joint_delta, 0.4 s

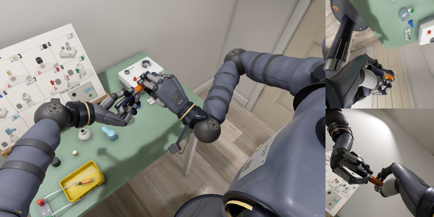R joints 61 22 -99 129 -53 -104 74, 477 -10 311, 95 -4 -31, 31 15 94, 13, tips 15 34 124, 23 62 126, 6 62 125, -10 41 58, -22 41 52. L joints 89 50 -97 100 -28 56 -55, 479 37 305, -1 -99 13, 41 12 91, 13, tips 15 -32 124, 23 -62 125, 6 -57 124, -10 -43 56, -22 -42 51. Torso joints 729. Base. Camera 139 287 786, 40 -45 -80, -74 -67 1

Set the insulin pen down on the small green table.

R500500500500500500500487t504535484i498481493m499484493r500501499l500500499 L499500500500502502503512t500506500i500494500m500491501r500501502l501501501 B500500500
